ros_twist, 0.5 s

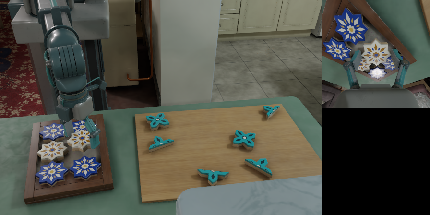R 680 143 58, 0 0 -100, 63 78 0, 78. Camera 1363 269 637, -80 10 -59, 13 99 0

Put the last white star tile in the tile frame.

twist: {linear: {x: 0.001, y: 0.001, z: -0.020}, angular: {x: 0.00, y: 0.00, z: 0.00}}
gripper: {position: 0.068}
